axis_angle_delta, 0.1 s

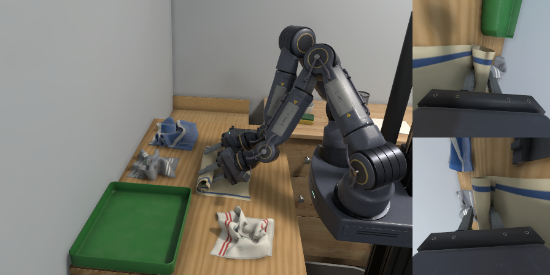R 535 -50 35, 86 -1 -50, -50 1 -86, 36. L 538 73 31, 86 -1 -50, 50 -1 86, 27. Base. Camera 418 1105 706, 10 -88 -46, -99 -13 2

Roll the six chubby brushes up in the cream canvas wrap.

right position: -1.0 0.0 0.6; rotation: 0.56 -0.82 -0.14 0.1
left position: 0.0 0.0 0.0; rotation: -0.80 -0.57 -0.16 0.1; gripper: 2.4
base: 0.0 0.0 0.0
